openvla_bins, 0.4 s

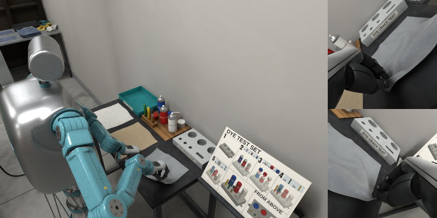R -21 330 1194, 10 79 60, 80 -43 43, 0, tips 9 46 123, 21 44 123, 4 58 124. L -152 287 1322, 7 81 59, -80 40 -45, 0, tips 15 -51 123, 21 -64 125, 4 -64 124. Base. Camera 1038, -4 -82 -57

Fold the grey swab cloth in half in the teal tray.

134 110 123 134 132 124 0 128 128 128 128 128 128 128 128 128 134 101 125 134 132 122 0 128 128 128 128 128 128 128 128 128 128 128 128
